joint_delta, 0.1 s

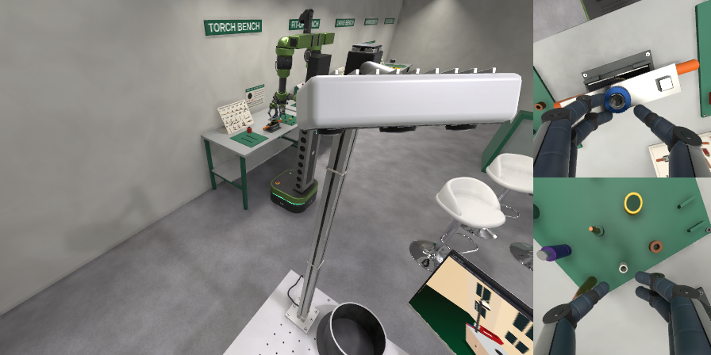R joints 17 0 82 -11 -43 -163, 505 -363 884, 0 0 -100, -88 48 0, 34, tips 0 -26 145, 12 26 146, -12 25 147. L joints -50 19 67 -36 -103 -66, 430 -100 939, 1 0 -100, 39 92 0, 32, tips 0 24 144, 12 -30 147, -12 -19 144. Torso joints 824. Base. Camera -1061 1830 1866, 51 -62 -59, -77 -64 1

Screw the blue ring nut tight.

R500500500499500501501t500499500i500500500m500500500 L492439584464658257476t500487496i500517496m500505499 B500500500
